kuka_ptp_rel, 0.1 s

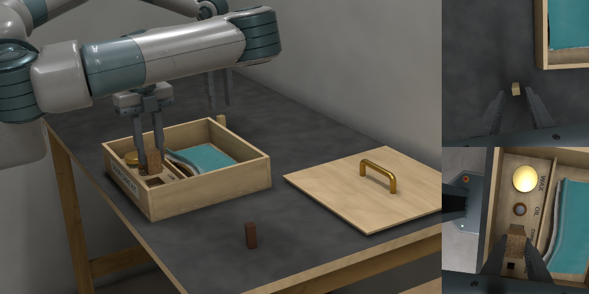R joints 95 14 -101 132 -93 80 27, 368 -2 92, 0 0 -100, 100 2 0, 33. L joints 101 37 -114 91 99 -73 -33, 659 244 90, 0 0 -100, -99 -11 0, 42. Torso joints 721. Base. Camera -83 -1499 741, 36 85 -38, 90 -42 -9

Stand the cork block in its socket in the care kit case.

R: PTP_REL {A1 -0.53, A2 -0.06, A3 -0.44, A4 -0.06, A5 -0.77, A6 -0.08, A7 0.12}
R: GRIP(29.7)
